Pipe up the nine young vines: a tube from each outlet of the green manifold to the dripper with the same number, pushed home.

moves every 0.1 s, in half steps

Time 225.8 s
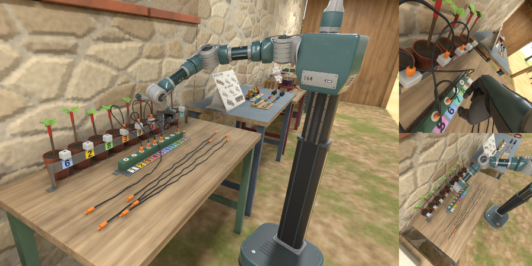C522 R460608538501600498536501593011t515528624i515565625m506544574r490541565l479539559e512521556

R534480466493560485500
R536482468493562485500
R538484468491562486500
R538482468489562486500
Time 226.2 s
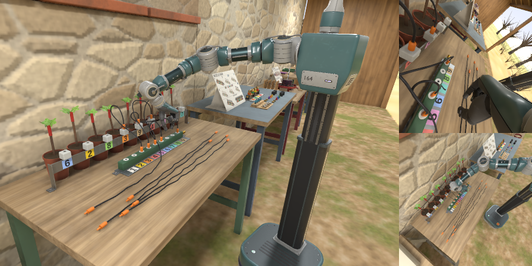C522 R468605530510599490573500569011t515528624i515565625m506544574r490540566l479539559e512523551

R538484468485562487500
R537488470481560488500
R537492472477558488500
R539496469471556488500
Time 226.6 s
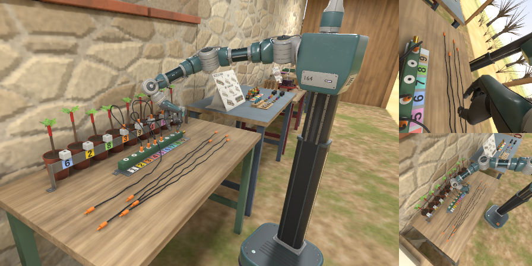C522 R474603524511596474593499537011t515528624i515565625m506544574r490540566l479539559e513524557

R541502471465554491500
R541504471462554494500
R543506471460552496500
R542506469459552498500
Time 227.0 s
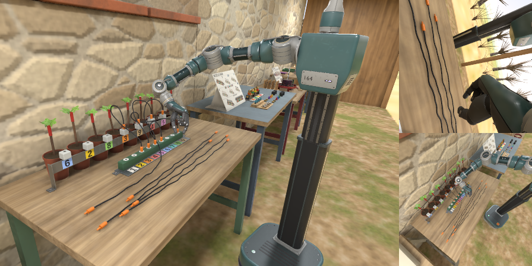C522 R482604516499584445600498495011t515528624i515565625m506544574r490540566l479539559e519523571

R544508468458552505500
R544508468461552510500
R541506473466546511500
R534506477472538512500
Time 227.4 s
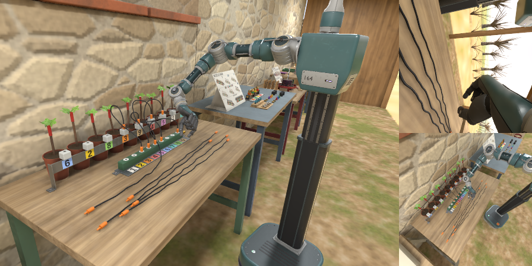C522 R489604509473566430592497462011t515528624i515565625m506544574r490540566l479539559e527517584

R525506483480528510500
R520506490487518507500
R511502496493510504500
hold
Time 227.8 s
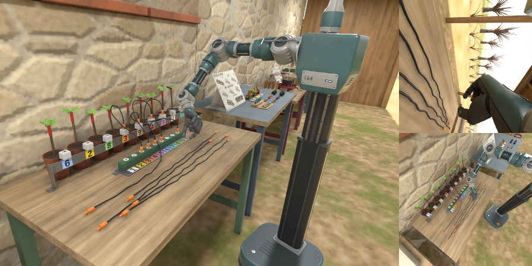C522 R491605507462559429587497451011t515528624i515565625m506544574r490540566l479539559e529514587

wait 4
R504500499
hold
R502500500
hold
hold
B501500500
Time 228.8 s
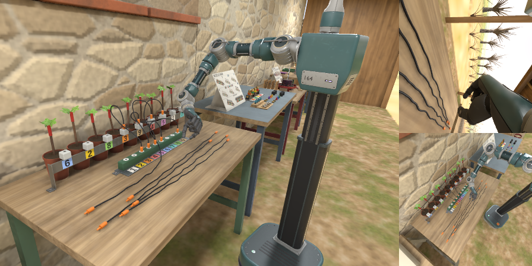C522 R491605507462559429587497451011t515528624i515565625m506544574r490540566l479539559e529515587

B504501500
B511503500
B521506500
B530509500
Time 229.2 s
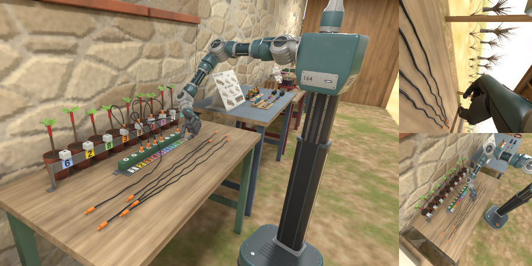C522 R489605502462559429587497451011t515528624i515565625m506544574r490540566l479539559e527515583

B537511500
B543513500
B549514500
B553515499
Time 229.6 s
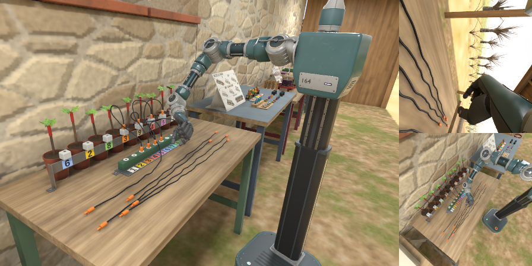C522 R479605485462559429587497451011t515528624i515565625m506544574r490540566l479539559e518515567

B556516499
B558517500
B559517500
B559516500
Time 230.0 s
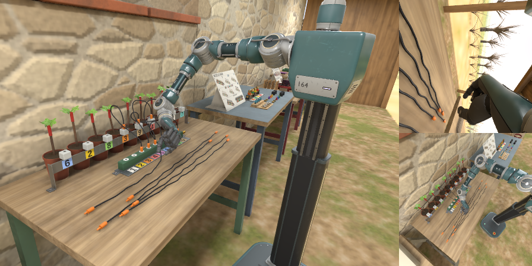C522 R469605465462559429587497451011t515528624i515565625m506544574r490540566l479539559e506515545

B557516499
B553515500
B549514500
B543513500
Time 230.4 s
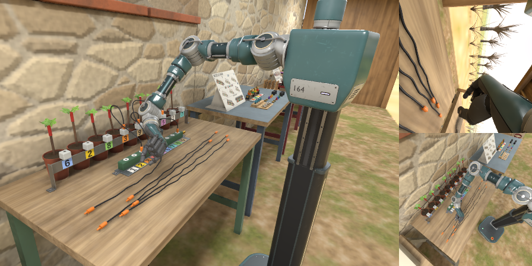C522 R456605442462559429587497451011t515528624i515565625m506544574r490540566l479539559e495515525

B537511499
B530509500
B522506500
B513504500
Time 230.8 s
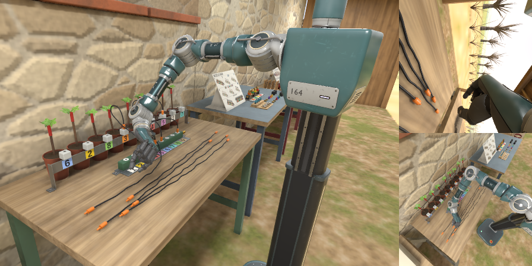C522 R450605432462559429587497451011t515528624i515565625m506544574r490540566l479539559e489514513

hold
hold
hold
hold
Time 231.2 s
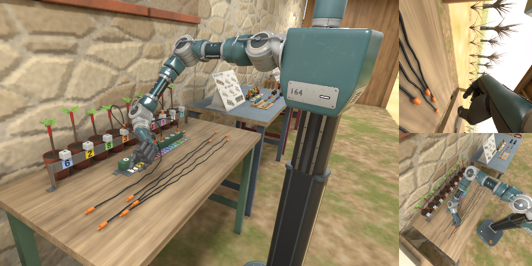C522 R451605432462559429587497451011t515528624i515565625m506544574r490540566l479539559e488514512

hold
hold
hold
hold
hold
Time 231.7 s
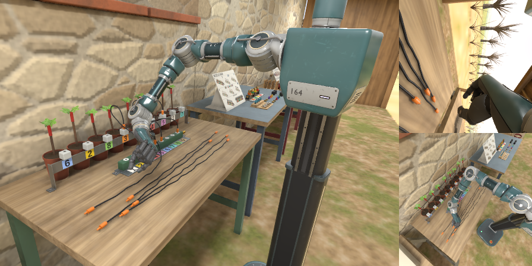C522 R450605431462559429587497451011t515528624i515565625m506544574r490540566l479539559e488515511

hold
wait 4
R500510502
R496526503500498502500
R491550508500496500500
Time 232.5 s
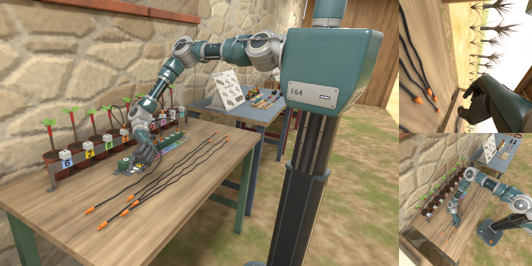C522 R450608432462559429587497451011t515528624i515565625m506544574r490540566l479539559e487516510

R486568511500496500500
R482582512500494500500
R482584512
R488576511502496502500
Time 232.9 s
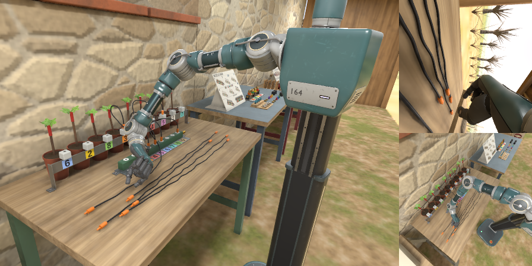C522 R446624434465559427589496455011t515528624i515565625m506544574r490540566l479539559e484530502

R493562508
R496548503
R500536500500500500500
R502524500
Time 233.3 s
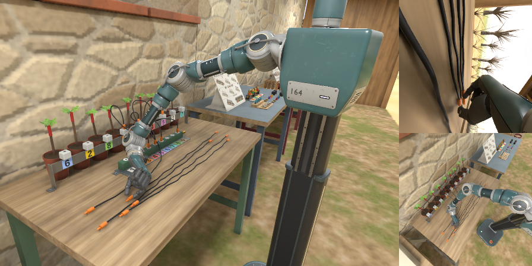C522 R444634435466559427590497456011t515528624i515565625m506544574r490540566l479539559e484540496

R504514499
R504506501
hold
Rt501501500
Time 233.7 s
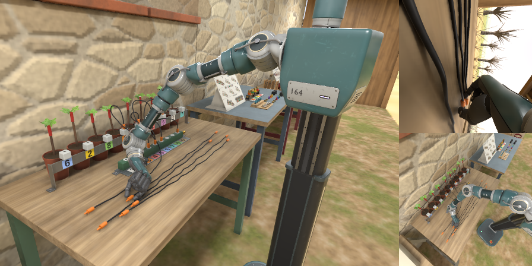C522 R444637435466559427589497455011t514529624i515565625m506544574r490540566l479539559e484541495

Rt502501500
Rt501502500i500498500
Rt501504500i500496500
hold
Rt502504500i501495500
Rt502504500i501494500
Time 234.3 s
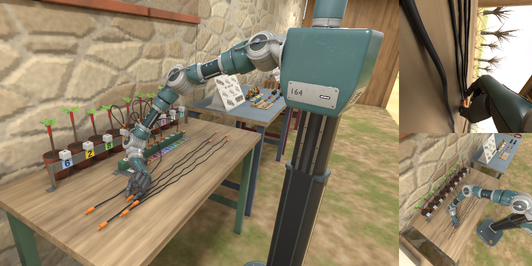C522 R445637435466559427590497456006t513532624i515563626m506544574r490540566l479539559e484541495

Rt502504500i501494500
R502502500t501504500i501493500
Rt501504500i501492499
Rt501505500i501491499
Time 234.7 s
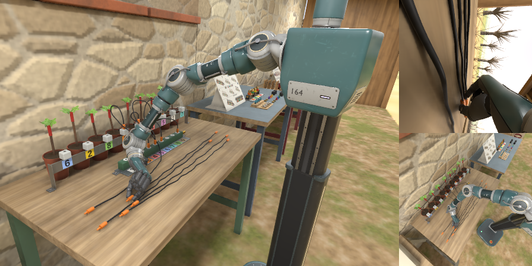C522 R445637435466559427590497456002t514535625i515560627m506544574r490540566l479539559e484542495

Rt501504499i501491498m500500499
Rt502511496i503485494m500500497r500500498l500500498
Rt503517493i504479491r500500497
Rt503517493i504479491m500500497l501500497
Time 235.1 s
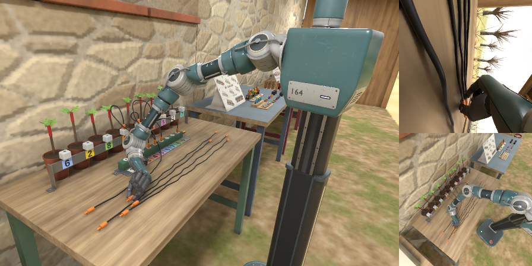C522 R445637435466559427590496456000t514536624i516558626m506544572r490540564l479539557e484542495

Rt503518494i504479492m500500497r500500497
R500502502t502517494m500500497r500500497l501501498
R501496504m500500497l500500498
R503490505i500478491m500500497r500500497l500500498
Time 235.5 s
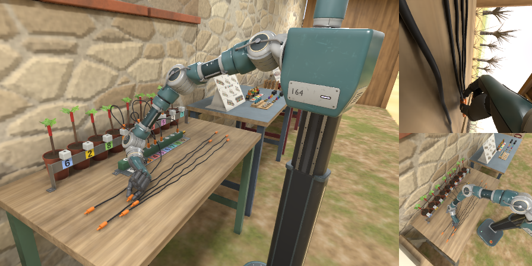C522 R445635434466559427590496456000t512537624i521558627m506544568r490540561l479540555e484541495

R502474508506498499500t504516494m500500497l500500498
R500454508510494498500t507514496i500481493m500500497r500501497l500501498
R497440515517486494500t506509497i502488496m500500497l500501498
R495436524528478488500t505508498i502490497m500500497r500501498l500501498
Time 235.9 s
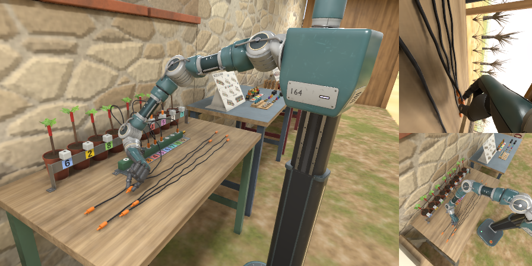C522 R444627438473567430592497462001t515535624i517557626m506544565r490541558l478541552e483533499

R490438533540470486500t502511497m500501498r500501498
R488442541550466485500l500501499
R487446546557462488500t501513496i501488496r500501499
R487448548560462492500t501515495i501486495r500502499
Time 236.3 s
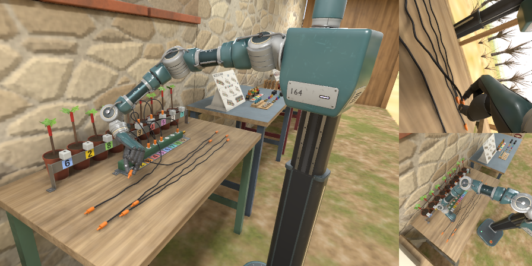C522 R442616447494589455599499485001t516535625i516557626m506545563r490542556l478542551e480525497

R489448545560462496500t502516494i502484494e476478464
R491448545559462500500t502518493i503482493e479478466
R493448542560462504500t502519493i503481492e479480466
R495452544558462506500
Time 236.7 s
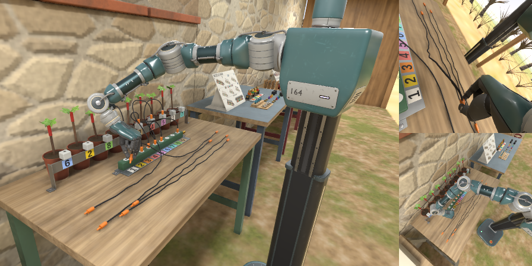C522 R439606458499600495599501511001t516535624i516557626m506545563r490543556l478542551e476519492

R493456546555458509500
R496462548551454512500
R496472550544450513500
R497480554534444515500
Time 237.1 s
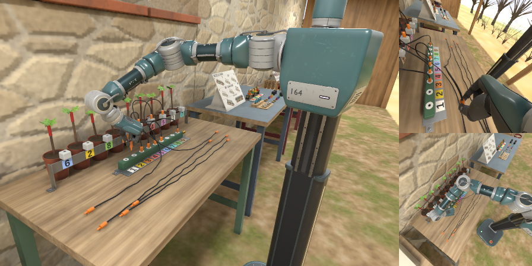C522 R437599470486596526590501544001t516536624i516557626m506545563r490543556l478542551e475516491

R498488560526440515500t501515495i503483494m500500499
R497492562521436514500t501514496i503485495
R497496564519434514500t500509498i502490497
R495496562516434517500t500509497
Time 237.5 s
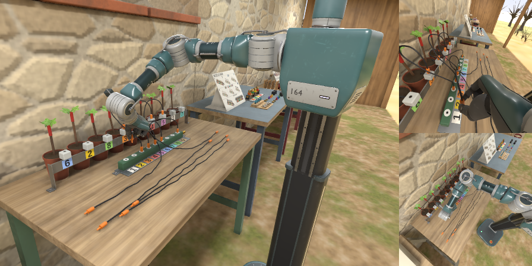C522 R434598483463589528561501579001t515535625i516558626m506545562r490543556l478542551e480514500

R495496564512434520500
R495496564510436520500t500512496i501488496
R498506558508442519500t501514496i502486495
R498520549506452517500t501515495i502485494
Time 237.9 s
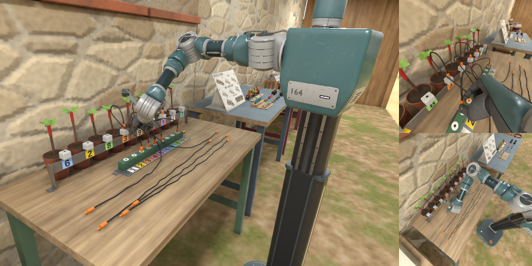C522 R432599495443581513522500598001t515535624i516557626m506545562r490543556l478542551e491511515

R497542535503464514500t501517494i503483493
R498560521502476508500t501518493i503481492
R500568508501488504500t502519493
R500568502
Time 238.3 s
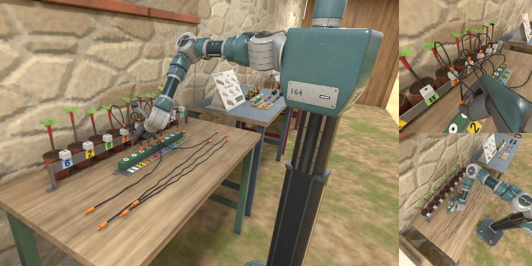C522 R431611499437578504507500600001t515535624i516557626m506545562r490543556l478542551e491512514

R502552500
R502534500
R504514501t501516495i503483494
R504504501t500510497i502489496
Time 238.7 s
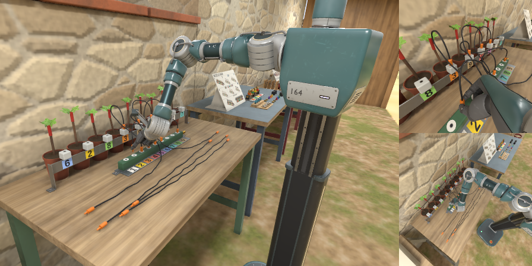C522 R431618499437577504507500600001t515535624i516557626m506545562r490543556l478542551e486515509

Rt501509497i502490497
Rm500500501
Rt501510497
hold
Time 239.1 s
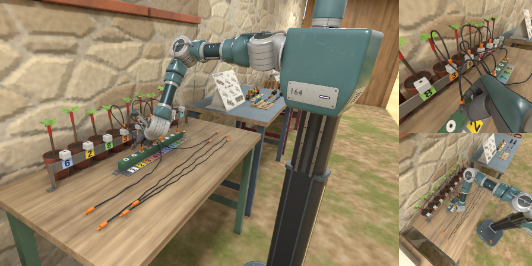C522 R431618499437578504507500600001t515535624i516558626m506545563r490543556l478542551e486515509

hold
hold
R504506499
R506512499500500498500
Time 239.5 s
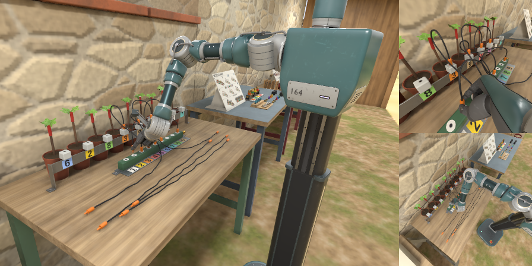C522 R432619499437578504507500600001t515535624i516558626m506545563r490543556l478542551e486515509

R506512499
R506508501
R506506501
R504506499
